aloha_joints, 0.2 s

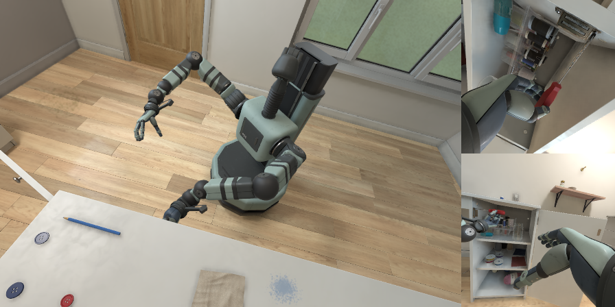R joints 144 60 26 105 -13 -19 -30, 549 -181 634, 11 79 -60, 88 20 43, 81, tips 13 -10 103, 18 89 104, 3 90 105, -11 90 102. L joints 114 19 48 84 32 81 144, 699 215 684, 58 11 80, -69 -45 57, 16, tips 10 -25 104, 20 -53 105, 5 -54 105, -8 -32 49. Torso joints 214. Camera 716 444 1333, -46 -43 -78, -80 57 17
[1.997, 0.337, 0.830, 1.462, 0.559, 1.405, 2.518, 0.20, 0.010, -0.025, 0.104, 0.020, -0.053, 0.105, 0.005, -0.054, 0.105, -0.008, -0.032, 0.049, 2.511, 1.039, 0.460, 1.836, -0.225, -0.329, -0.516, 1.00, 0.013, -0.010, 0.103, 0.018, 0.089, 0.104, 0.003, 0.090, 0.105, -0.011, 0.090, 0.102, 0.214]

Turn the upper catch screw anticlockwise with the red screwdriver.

[2.012, 0.288, 0.714, 1.440, 0.502, 1.442, 2.555, 0.02, 0.015, -0.055, 0.090, 0.018, -0.037, 0.099, 0.004, -0.037, 0.097, -0.008, -0.031, 0.049, 2.512, 1.040, 0.460, 1.836, -0.224, -0.329, -0.516, 1.00, 0.013, -0.010, 0.103, 0.018, 0.089, 0.104, 0.003, 0.090, 0.105, -0.011, 0.090, 0.102, 0.214]
